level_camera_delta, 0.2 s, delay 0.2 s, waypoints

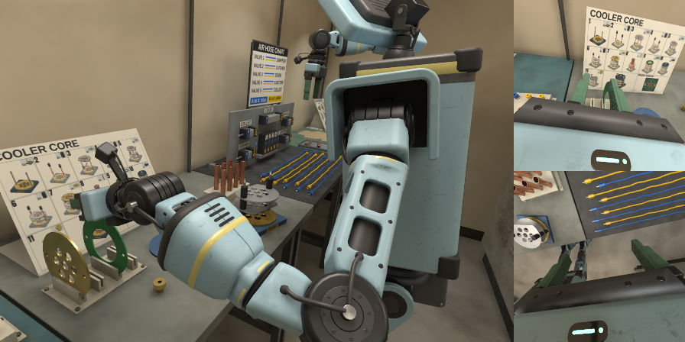R 225 88 1239, 0 100 0, 46 0 89, 110. L -305 271 535, -79 33 51, 56 5 83, 35. Base. Camera 493, 3 32 95, 100 -9 0

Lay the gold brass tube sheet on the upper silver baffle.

R500499500500500500500 L466546475509488503500 B500500500
